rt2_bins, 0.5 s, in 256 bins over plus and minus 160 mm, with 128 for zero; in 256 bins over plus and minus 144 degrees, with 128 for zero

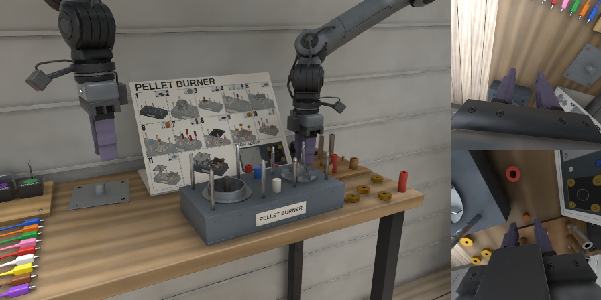R 355 -220 61, 0 0 -100, 99 -12 0, 30. L 257 279 187, 0 0 -100, 99 12 0, 36. Base. Camera -367 312 373, 88 -37 -31, -40 -92 -3

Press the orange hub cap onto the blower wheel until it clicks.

0 129 128 105 128 128 128 174 128 128 128 128 128 128 157 128 128 128
